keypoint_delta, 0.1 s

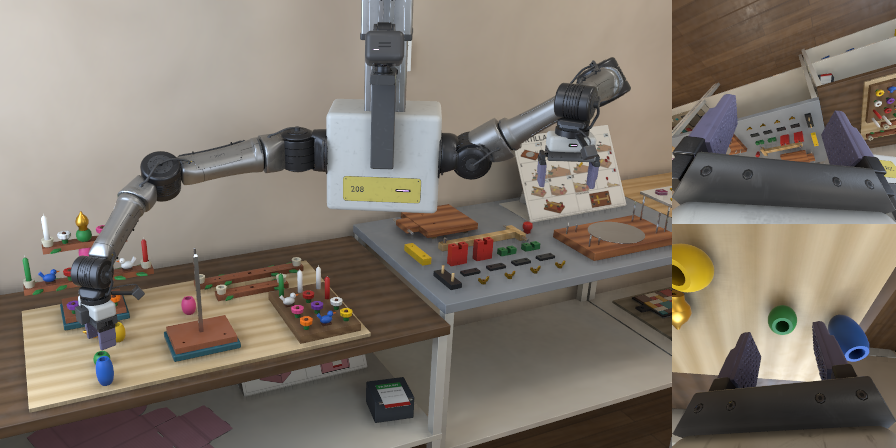R -564 950 1566, 0 100 -1, 66 0 -75, 58. L 500 544 1548, 0 100 0, -99 0 11, 94. Base. Camera 1037, 0 39 92, 100 0 0

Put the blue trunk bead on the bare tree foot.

R501477497523500515502499500 L500500500 B500500500
